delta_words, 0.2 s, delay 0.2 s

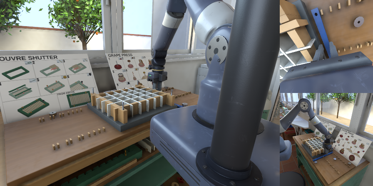R 100 257 844, -1 100 0, 75 1 66, 23. Base. Camera 317, 0 29 96, 100 -2 0

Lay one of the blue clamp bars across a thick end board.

R left 2 down 18 away 2 ccw 1 B500500500
